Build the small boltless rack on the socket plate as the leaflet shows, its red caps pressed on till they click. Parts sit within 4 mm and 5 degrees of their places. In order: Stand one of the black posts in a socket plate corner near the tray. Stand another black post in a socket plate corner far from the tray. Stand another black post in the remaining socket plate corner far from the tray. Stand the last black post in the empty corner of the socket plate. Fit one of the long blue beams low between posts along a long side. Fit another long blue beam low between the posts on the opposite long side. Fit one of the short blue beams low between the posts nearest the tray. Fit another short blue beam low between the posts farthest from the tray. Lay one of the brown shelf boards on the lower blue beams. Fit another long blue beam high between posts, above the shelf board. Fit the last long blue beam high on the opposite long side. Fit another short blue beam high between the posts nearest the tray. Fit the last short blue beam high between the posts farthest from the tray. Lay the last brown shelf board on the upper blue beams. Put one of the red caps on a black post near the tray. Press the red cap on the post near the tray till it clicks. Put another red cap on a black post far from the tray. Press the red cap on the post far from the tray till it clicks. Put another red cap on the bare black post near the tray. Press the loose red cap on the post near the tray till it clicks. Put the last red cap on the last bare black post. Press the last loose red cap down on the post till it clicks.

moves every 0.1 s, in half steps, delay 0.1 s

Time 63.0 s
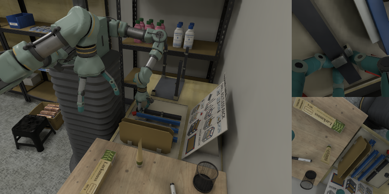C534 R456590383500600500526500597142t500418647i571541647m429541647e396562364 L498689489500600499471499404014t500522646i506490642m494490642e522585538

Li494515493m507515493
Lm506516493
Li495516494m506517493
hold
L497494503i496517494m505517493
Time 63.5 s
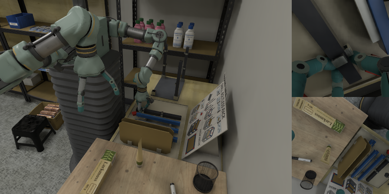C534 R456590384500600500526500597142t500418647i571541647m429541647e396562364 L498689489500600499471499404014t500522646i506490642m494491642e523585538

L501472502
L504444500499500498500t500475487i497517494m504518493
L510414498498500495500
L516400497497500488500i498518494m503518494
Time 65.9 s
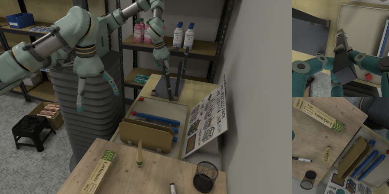C534 R456590383500600500526500597142t500418647i571541647m429541647e396563365 L529614501523595521550507414014t500523646i507491642m496490641e512528553

L481470624495396524500
L487482613493402523500
L494502586491420519500
L497516558495442513500
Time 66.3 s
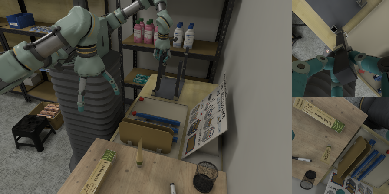C534 R456590384500600500526500597142t500418647i571541647m429541647e396563365 L526611521495597522589514457014t500523646i507491642m496490641e512530573

L500518529496468506500
hold
L499500503500498500500
hold
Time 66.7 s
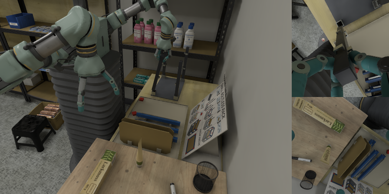C534 R456590384500600500526500597142t500418647i571541647m429541647e396563365 L526614524490598520594516470014t500523646i507491642m496490641e513533577

hold
hold
hold
L498498505
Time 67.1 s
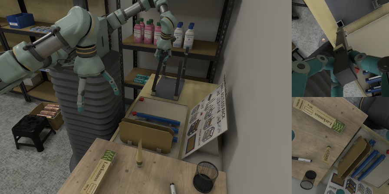C534 R456590384500600500526500597142t500418647i571541647m429541647e396563365 L526614524490597520594516469014t500523646i507491642m496490641e513533577

L498498505
L498498505
hold
hold
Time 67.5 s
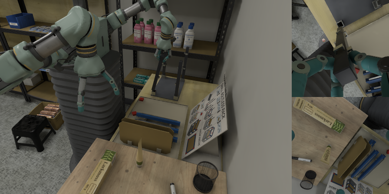C534 R456590384500600500526500597142t500418647i571541647m429541647e396563365 L526614525490597520594516469014t500523646i507491642m496490641e513533577

L501508526
L504516544500502500500
L503520542
L502514523
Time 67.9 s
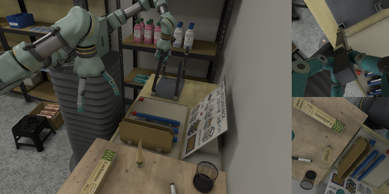C534 R456590383500600500526500597142t500418647i571541647m429541647e396563364 L527617530490597520594516469014t500523646i507491642m496490641e513535582

L499508507
L499506498
L501502493
L503500488
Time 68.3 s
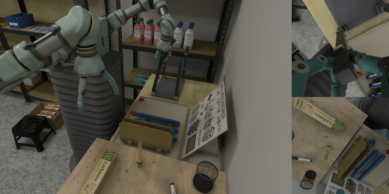C534 R456590384500600500526500597142t500418647i571541647m429541647e396563365 L527619530490597520593516468014t500523646i507491642m496490641e513536581

L505498487
L503500488
L497500499497500499500
L490500511494500496500
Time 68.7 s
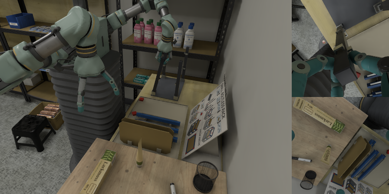C534 R456590383500600500526500597142t500418647i571541647m429541647e396563365 L528619527490597520593516468014t500523646i507491642m496490641e514536579

L480498524490500491500
L475498533486500489500
L471500539484500488500
L468504542484500489500e474506570
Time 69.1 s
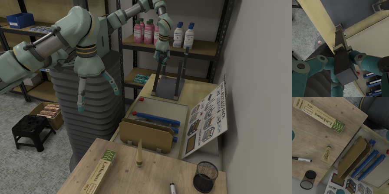C534 R456590384500600500526500597142t500418647i571541647m429541647e396563364 L525619532496599513594508467014t500523646i507491642m496490641e511537589

L468504542484500489500
L468506542486500489500
L471510539489500490500
L477516532492500492500
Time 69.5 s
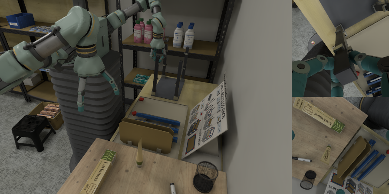C534 R456590384500600500526500597142t500418647i571541647m429541647e396563365 L520621538502600505594500467014t500523646i507491642m496490641e507538599

L486520522
L492520512
Lt500477489
hold
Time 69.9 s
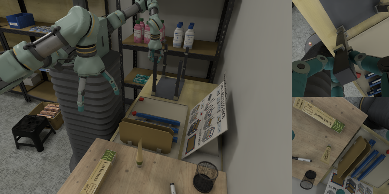C534 R456590384500600500526500597142t500418647i571541647m429541647e396563365 L518625541504600502594497467014t500523646i507491642m496490641e505541606

L496498502
hold
hold
L497500503t500482492i490510492m509509493
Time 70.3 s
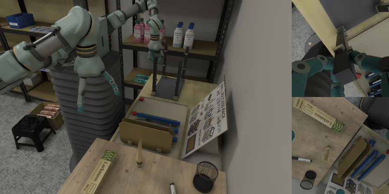C534 R456590384500600500526500597142t500418647i571541647m429541647e396563365 L518625541504600502594497467014t500523646i507491642m496490641e505542606

L499502503t500494498i496503498m503504498
Lt500501500i501500500m499500500
Lt500502500i502499500m498499500
Lt500503500i503499500m497499500
L497500503498500501500t500503500i503498500m497498500
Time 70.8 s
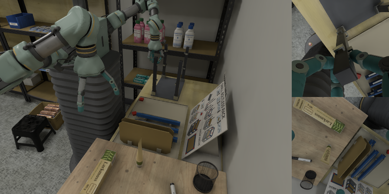C534 R456590384500600500526500597142t500418647i571541647m429541647e396563365 L518625541504600502594497467019t500526647i509489643m494489641e505542605

Lt500506499i511497502m487496503
Lt500505500i512497503m485497505
Lt500503500i511498503m486498504
Lt500498500i507499502
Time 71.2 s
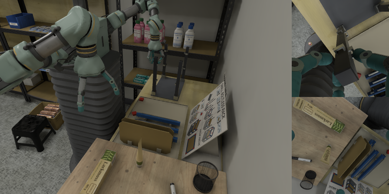C534 R456590384500600500526500597142t500418647i571541647m429541647e396563365 L518625541504600501594497467037t500531647i520486645m480486645e505542606

Lm495500501
L498484501
L499458503m498500501
L500428500499504498500i501500500
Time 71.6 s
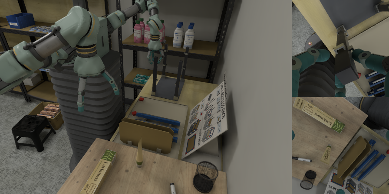C534 R456590384500600500526500597142t500418647i571541647m429541647e396563365 L518623541503600501594497467040t500529646i524486646m476486646e504541606

L498406496496510500500
L499418468488530499500
L499456424478554499500e512490477
L504502385470572496500e542514451
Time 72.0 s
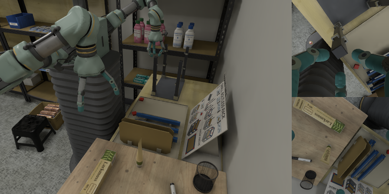C534 R456590384500600500526500597142t500418647i571541647m429541647e396563365 L518610536504600494588494453040t500528646i524486646m475486647e502536606

L506536366467574495500e559536435
L508556365468570492500e564552428
L507570368470566491500e564562422
L506576370473562488500
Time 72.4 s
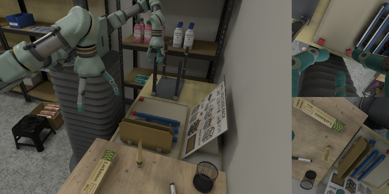C534 R456590383500600500526500597142t500418647i571541647m429541647e396563364 L520618511501597475559479422041t500528646i524486646m475486647e512543594

L506580375475560487500
L505586378478558486500
L508592380485558485500
L510598384488558483500
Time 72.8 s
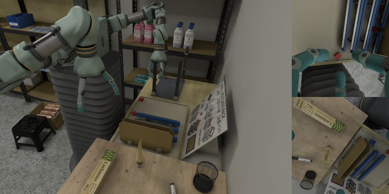C534 R456590384500600500526500597142t500418647i571541647m429541647e396563365 L521633488497593463525465410041t500528646i524486646m475486647e522555577

L511604390495556483500
L510610399499556483500
L509614411505554482500
L505608428507548486500
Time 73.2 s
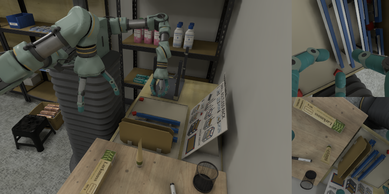C534 R456590383500600500526500597142t500418647i571541647m429541647e396563365 L523649471493593464494463407041t500528646i524486646m475486647e525566561

L501592449507538490500
L499564472506524493500
L498532490503512497500
hold
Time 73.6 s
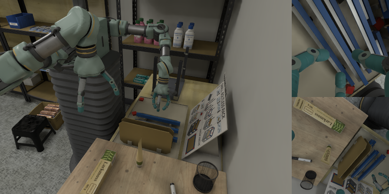C534 R456590383500600500526500597142t500418647i571541647m429541647e396563365 L524665462491595470472468409041t500528646i524486646m475486647e524577544

hold
hold
hold
hold
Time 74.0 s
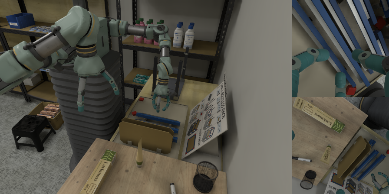C534 R456590384500600500526500597142t500418647i571541647m429541647e396563365 L524666462491595470471468410041t500528646i524486646m475486647e524578543

hold
L498496501
L498496501
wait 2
L497516497
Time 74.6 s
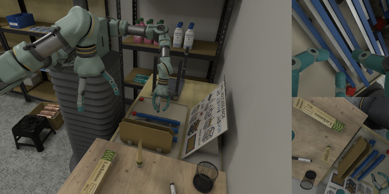C534 R456590384500600500526500597142t500418647i571541647m429541647e396563365 L524666461491595470471468410041t500528646i524486646m475486647e524578543

L494536492
L492552486501498502500
L494550485
L494548487
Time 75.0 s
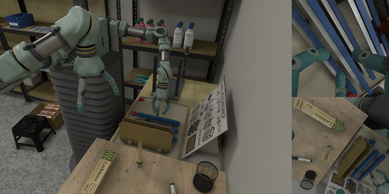C534 R456590383500600500526500597142t500418647i571541647m429541647e396563365 L523673459490595470472469409041t500528646i524486646m475486647e523584539

L493540490
L496526495
hold
L499500503
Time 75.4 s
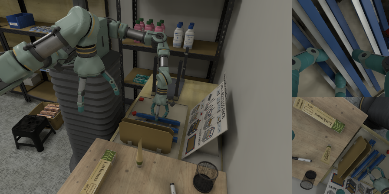C534 R456590383500600500526500597142t500418647i571541647m429541647e396563365 L523679457490595470472469409041t500528646i524486646m475486647e522589537

Lt500496500i497502500m504502500
Lt500489500i490505500m511506500
Lt500489500i490505500
Lt500497499i496502499m504502498
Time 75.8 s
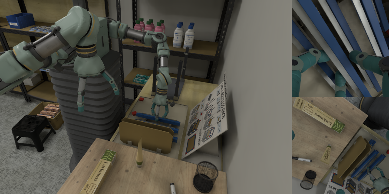C534 R456590384500600500526500597142t500418647i571541647m429541647e396563365 L523679457490595470472469409025t500520647i518490647m483490647e522589537

Lt500492496i489506494m511507493
Lt500485492i482511488m519512487
Lt500481490i478513485m522514485
Li484511489m517511489
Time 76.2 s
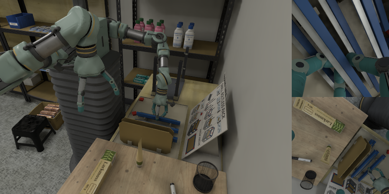C534 R456590383500600500526500597142t500418647i571541647m429541647e396563365 L523679457490595470472469409007t500517645i506493641m494494641e522589537

Lt500482491i487511491m514511490
hold
hold
hold
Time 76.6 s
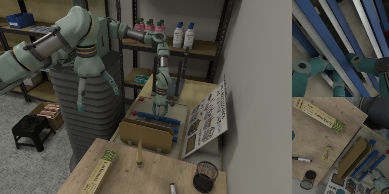C534 R456590384500600500526500597142t500418647i571541647m429541647e396563365 L523679457490595470472469409006t500516645i506493641m494494641e522589537

L500470511e504478505
L504442518e509456516
L516412526499492498500e513434529
L529402531497482499500e513430540
L563402538495468498500
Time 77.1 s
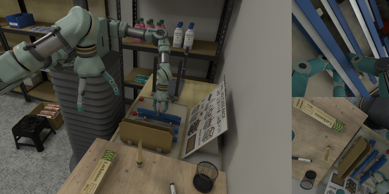C534 R456590383500600500526500597142t500418647i571541647m429541647e396563365 L524669460492595470474469409006t500516645i506493641m494494641e524579542

L591412547493460499500
L613426557493454499500
L620434567493454499500
L618442574493452499500
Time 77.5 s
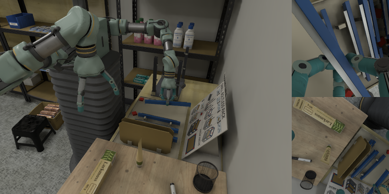C534 R456590384500600500526500597142t500418647i571541647m429541647e396563365 L541655468501594465497465406006t500516645i506493641m494494641e525571554

L614446581493452499500
L610452589496450500500
L606454595496448500500
L601456604496446500500
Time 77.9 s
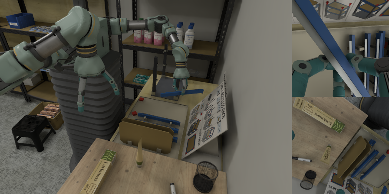C534 R456590384500600500526500597142t500418647i571541647m429541647e396563365 L562646483512592463524462411006t500516645i506493641m494494641e525567565

L593458612496444500500
L584460620498444501500
L574464627498442501500
L559470633499440503500
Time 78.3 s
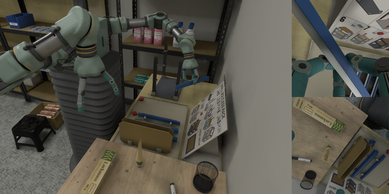C534 R456590384500600500526500597142t500418647i571541647m429541647e396563365 L579639502523592467553460425006t500516645i506493641m494494641e523564577

L546474639498440501500
L529482645501442502500e479480566
L515492647501444502500e474482570
L492508646503450501500e469488577
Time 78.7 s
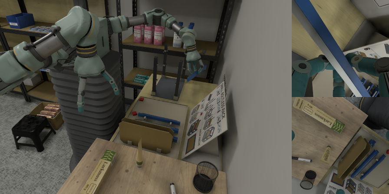C534 R456590384500600500526500597142t500418647i571541647m429541647e396563365 L588635527532592477577460450006t500516645i506493641m494494641e519560590

L475528642503458501500e465504583
L457554624502474499500e464518582
L449572601e464538577
L449576568e472554560
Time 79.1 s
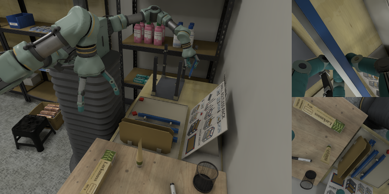C534 R456590384500600500526500597142t500418647i571541647m429541647e396563364 L584641552537592486587461469006t500516645i506493641m494494641e512562606

L461566541501500502500
L477538517
L489516505
hold
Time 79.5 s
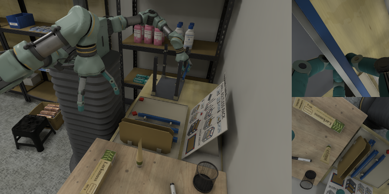C534 R456590384500600500526500597142t500418647i571541647m429541647e396563365 L578652559536592487587462469006t500516645i506493641m494494641e509569611

hold
hold
hold
hold
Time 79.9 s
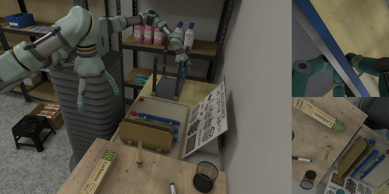C534 R456590384500600500526500597142t500418647i571541647m429541647e396563365 L578652559536592487587462469006t500516645i506493641m494494641e509569611

L492498501
L485500500502496499500
L479502503502492499500
L477502503502486499500
L482500508500486500500
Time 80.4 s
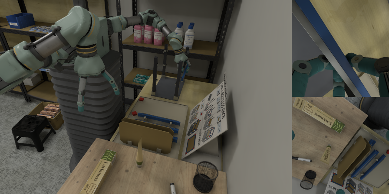C534 R456590384500600500526500597142t500418647i571541647m429541647e396563365 L576653559536592488588462471006t500516645i506493641m494494641e509569612

L486500508500490500500
L491500510
L492500512500502500500
L488498512500508500500
